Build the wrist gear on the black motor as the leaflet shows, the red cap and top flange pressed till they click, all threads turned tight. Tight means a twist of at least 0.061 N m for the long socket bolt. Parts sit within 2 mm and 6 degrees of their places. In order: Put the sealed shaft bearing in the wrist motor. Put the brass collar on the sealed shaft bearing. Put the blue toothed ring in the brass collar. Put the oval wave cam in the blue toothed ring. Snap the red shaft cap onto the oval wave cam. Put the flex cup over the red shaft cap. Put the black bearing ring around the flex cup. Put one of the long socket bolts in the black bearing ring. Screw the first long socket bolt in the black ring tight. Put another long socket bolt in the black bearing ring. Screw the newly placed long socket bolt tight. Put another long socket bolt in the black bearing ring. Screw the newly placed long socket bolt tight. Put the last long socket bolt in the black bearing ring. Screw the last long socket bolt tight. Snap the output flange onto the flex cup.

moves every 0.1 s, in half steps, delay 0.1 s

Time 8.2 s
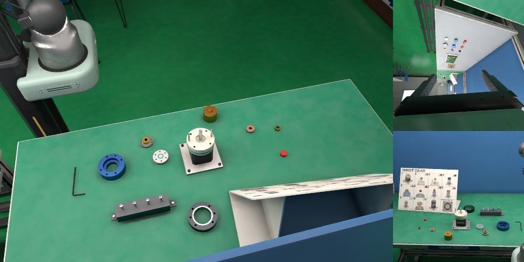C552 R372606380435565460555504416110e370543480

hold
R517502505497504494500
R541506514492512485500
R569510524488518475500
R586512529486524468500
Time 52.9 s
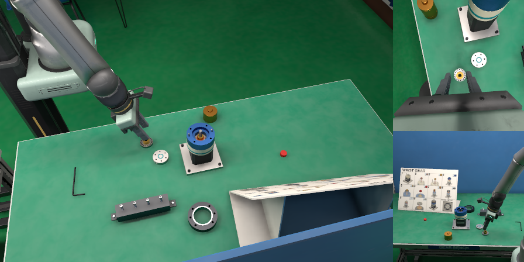C552 R461692399533594503511500401037e399559417

R498522496500512500500
R498530496501514501500
R500532497501512501500
R500528497
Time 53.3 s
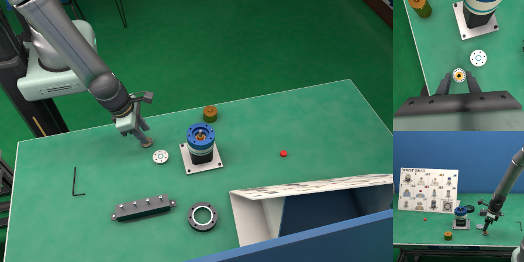C552 R461696399533594502504500400037e402561415

R500522500
R500512500
hold
hold
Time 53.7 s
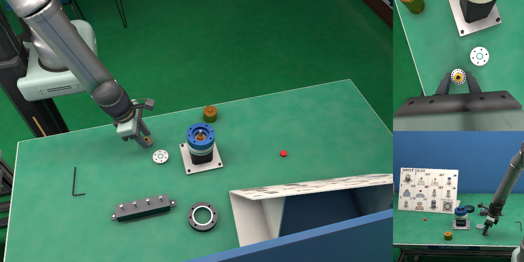C552 R461701398533595501501501400037e404564411

R500500500500500500463
hold
hold
R500500500
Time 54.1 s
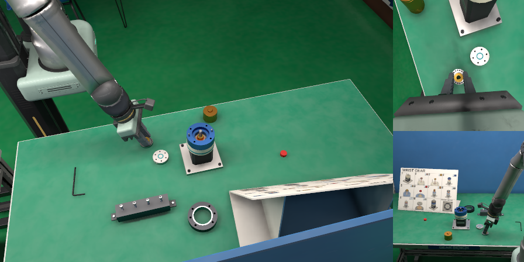C552 R461701398533594501501501400021e404564411

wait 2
R500474500
R504446498
R513424495
R525414491
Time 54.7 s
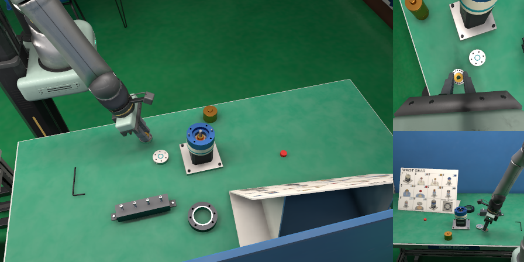C552 R462693398533595501501500400021e402560416

R542414487500502500500
R558424483
R571440477
R580452474
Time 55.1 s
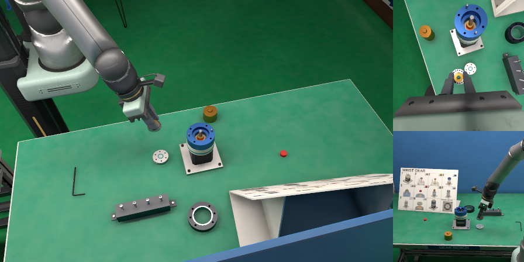C552 R472675395533595500500500400021e402553428

R584460472500502500500
R586466473
R583470474499502499500
R574474477
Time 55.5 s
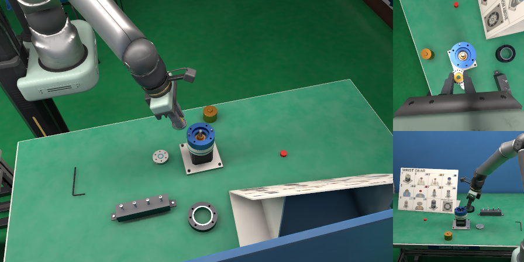C552 R493666388532595500499501400021e413556427

R555486483
R536500488500502500500
R521514492
R511522497
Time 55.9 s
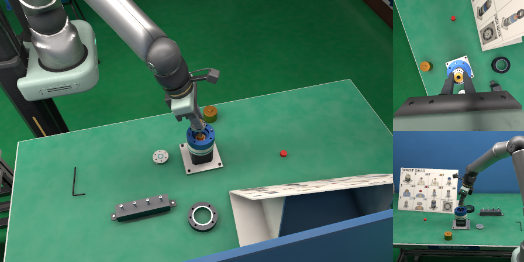C552 R503665385532595500498501400021e419560424

R504516498
hold
R499500501
hold
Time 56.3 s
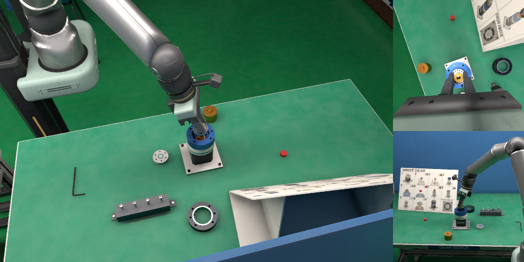C552 R503667385533595500498500400021e420561424

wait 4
R501500501501500499500
R501502501
R500504500
R500506500
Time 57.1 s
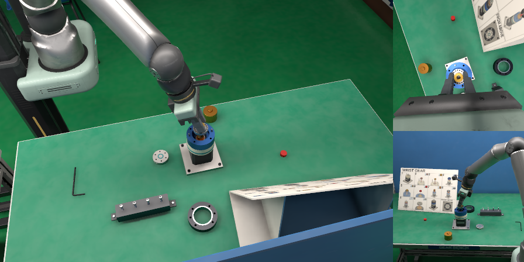C552 R503668385533594500498501400021e420561423

R499508501
R499510501
R500510500
R500512500
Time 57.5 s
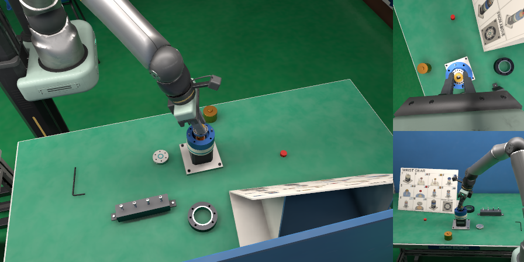C552 R503670386533594500498501400021e420562422

R500510500
R500510500
R500510500
R500510500
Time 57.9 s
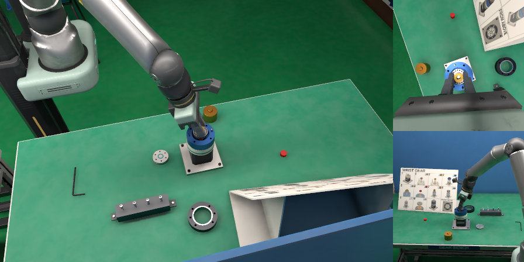C552 R503672385533594500498501400021e421563422

R500510500
R500508500
hold
hold
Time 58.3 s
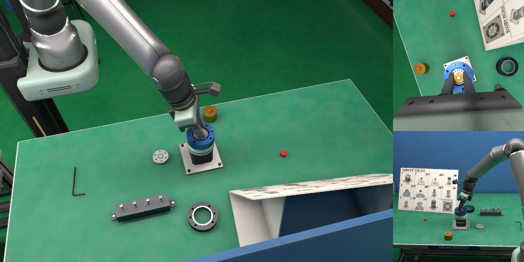C552 R503674385533594500498501400021e422563421

hold
R500500500500500500510
R500500500500500500509
hold
hold
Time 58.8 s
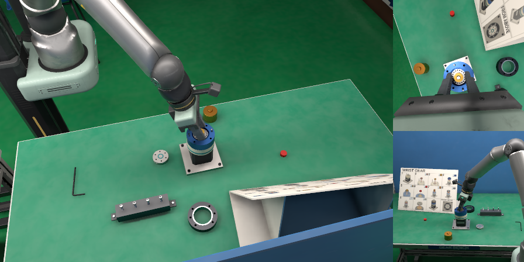C552 R503674385533594500498501400030e422564421

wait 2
R503478500
R507460501
R517466500499504499500
R531488499499508499505
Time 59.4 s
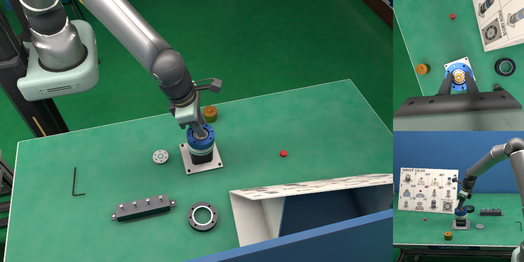C552 R504669386533594500497501400030e421562423

R555512500499514499500
R576530501499518499500
R592540502498520496500
R595544502497522494500
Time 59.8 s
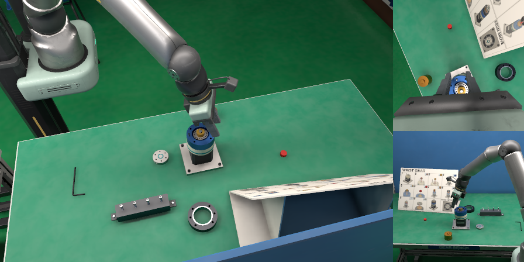C552 R516671386534594496488500401035e430566424

R596544500497524494500
R599544500497524494500
R599546500496524493500
R598546501496522493500
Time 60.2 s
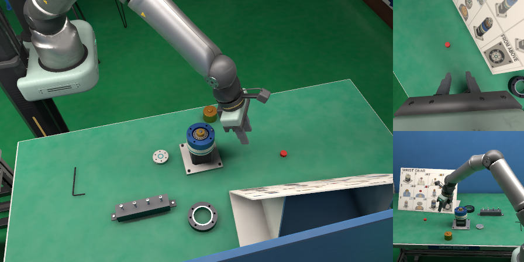C552 R537681386536593489471500404035e448578427

R596544500497522492500
R592540499497522492500
R574532501498518493500
R551524501498512496500
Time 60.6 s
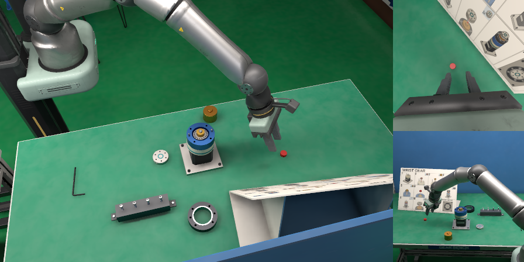C552 R558691386538590480455500411035e464596433

R525512499498506496500
hold
hold
R500500500500500500500
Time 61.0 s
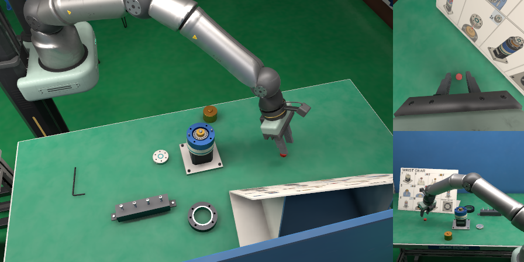C552 R565694386539589478450500414035e468604435

hold
hold
R501512499
R501524499
R500530500
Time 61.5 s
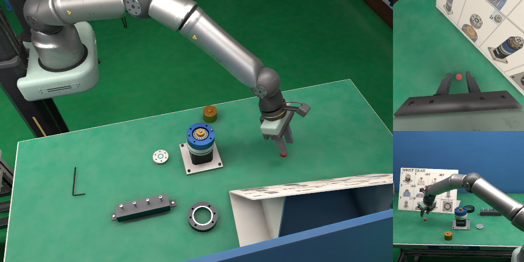C552 R565695386539589478450500414035e469605435

R501528501
R501528501
R500522500501500501500
R500512500
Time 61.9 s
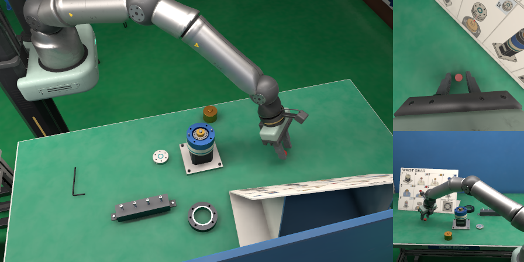C552 R566701386539589478450500414035e470609434

hold
hold
hold
R500500500500500500465
hold
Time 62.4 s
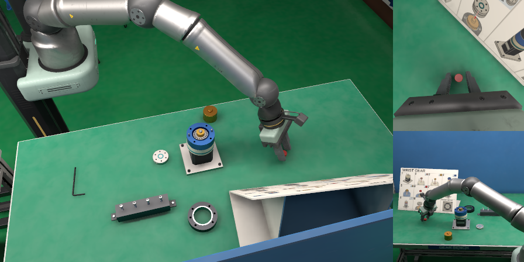C552 R566703386538590478450501414035e470610434

hold
hold
hold
hold
R497480500
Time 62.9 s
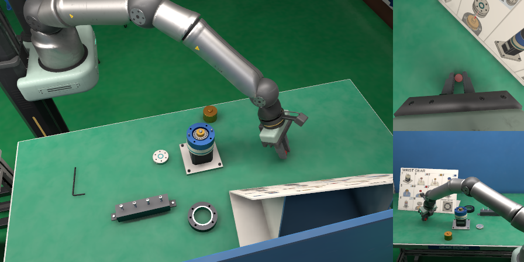C552 R566703386538590478450501414019e470610434

R492462500
R480460501
R466466498
R442460497
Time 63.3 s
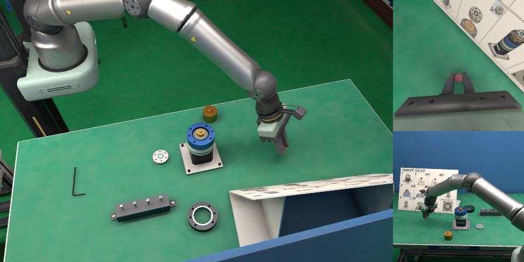C552 R563696386538590478450501414019e468604435

R422452498e449410496
R411446498500502500500e440406496
R408446498
R407446500
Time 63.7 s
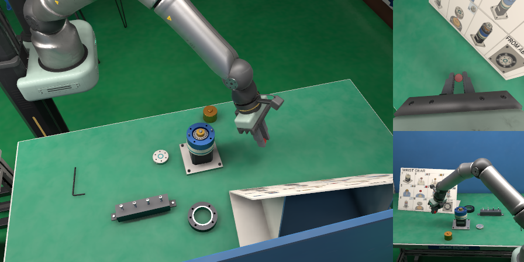C552 R545685386539589478449501414019e457585434

R404446497
R405446496
R407446497
R408448498500502503500
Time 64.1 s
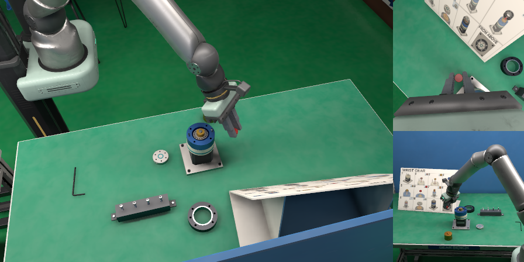C552 R524673385539589477449500414019e441567435

R414452498
R431472498
R449496499
R470522499
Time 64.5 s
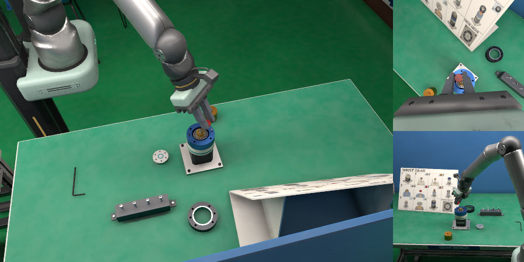C552 R506665385538590477448500414019e426556438

R486532498
R496524499
hold
hold
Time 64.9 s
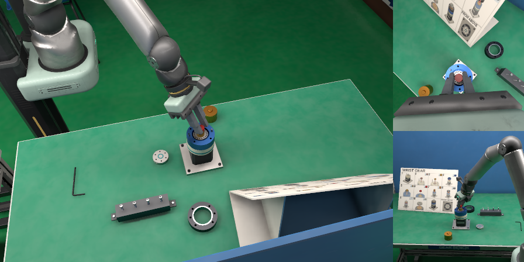C552 R504670385538590477448500414019e426557437

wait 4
R500500500501500499500
R499502501
R499504501
R500504500
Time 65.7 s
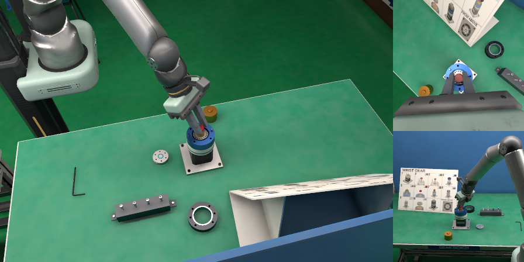C552 R503670385538590478448501414019e425557436

R500506500
R500508500
R500510500
hold
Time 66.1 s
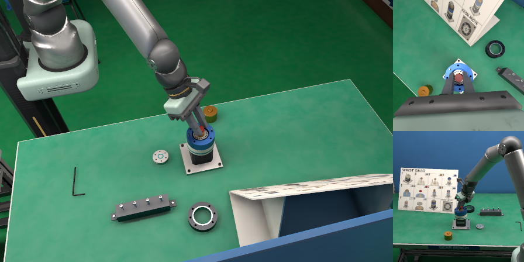C552 R503671385538590478448501414019e426557435

hold
R500506500
R500508500
R500510500
R500512500
hold
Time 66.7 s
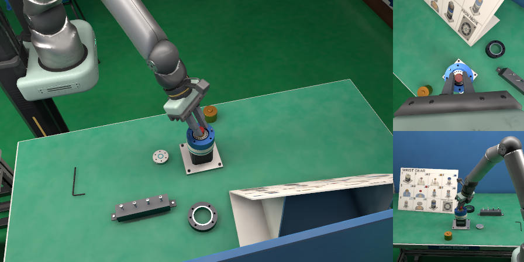C552 R503672385539589477448501414019e426557435

hold
R500506500
R500500500
R500498500
R500496500
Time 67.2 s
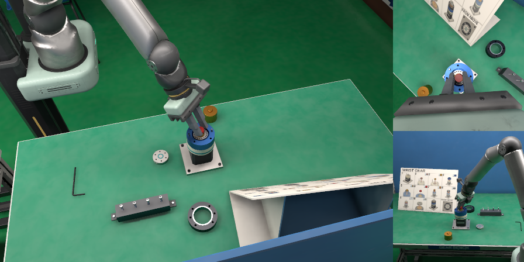C552 R503672385538590478448501414019e426558435

hold
hold
R500496500500500500510
R500496500500500500509
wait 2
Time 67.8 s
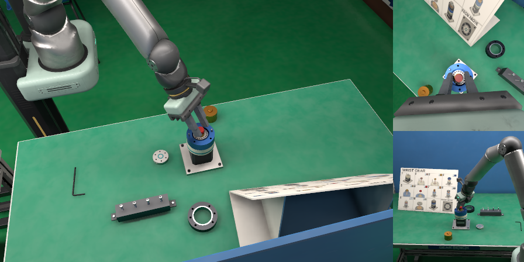C552 R503671385538590478448501414028e426557435

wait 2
R500484503
R502468504500502500500
R502472510
R505486521500504500533
